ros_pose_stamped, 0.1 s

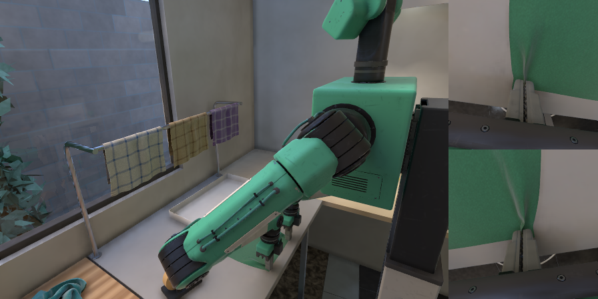R 274 -61 15, 0 0 -100, 2 -100 0, 2. L 273 123 15, 0 0 -100, 1 -100 0, 2. Base. Camera -40 773 730, 56 -75 -34, -81 -58 -5
right_pose: {position: {x: 0.2745, y: -0.0606, z: 0.0148}, orientation: {x: 1.000, y: 0.008, z: 0.000, w: 0.002}}
right_gripper: {position: 0.0017}
left_pose: {position: {x: 0.2734, y: 0.1230, z: 0.0146}, orientation: {x: -1.000, y: -0.003, z: 0.001, w: 0.000}}
left_gripper: {position: 0.0016}
base: {forward: 0.0000, left: 0.0000, turn_left: 0.000}

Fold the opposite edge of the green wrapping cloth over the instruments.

right_pose: {position: {x: 0.2773, y: -0.0607, z: 0.0281}, orientation: {x: 1.000, y: 0.008, z: 0.013, w: 0.003}}
right_gripper: {position: 0.0000}
left_pose: {position: {x: 0.2762, y: 0.1230, z: 0.0279}, orientation: {x: -1.000, y: -0.003, z: -0.012, w: 0.000}}
left_gripper: {position: 0.0014}
